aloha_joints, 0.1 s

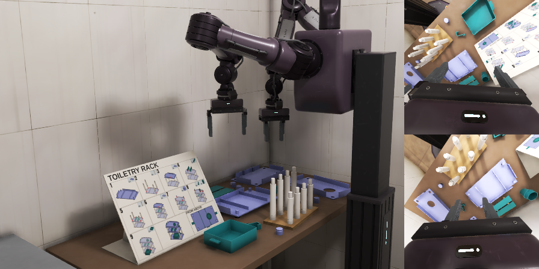R joints 132 2 -134 132 -34 9 -109, 294 -47 290, 0 0 -100, 68 73 0, 50. L joints 123 55 -121 135 -75 11 122, 343 202 353, -1 0 -100, 71 71 -1, 110. Torso joints 872. Base. Camera -598 1539 685, 61 -77 -20, -79 -62 -3
[2.144, 0.953, -2.106, 2.364, -1.304, 0.192, 2.133, 1.00, 2.305, 0.036, -2.334, 2.312, -0.597, 0.155, -1.906, 0.46, 0.872, 0.000, 0.000, 0.000]

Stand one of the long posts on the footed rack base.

[2.144, 0.952, -2.106, 2.362, -1.303, 0.192, 2.133, 1.00, 2.164, 0.018, -2.383, 2.351, -0.616, -0.026, -1.770, 0.46, 0.872, 0.000, 0.000, 0.000]
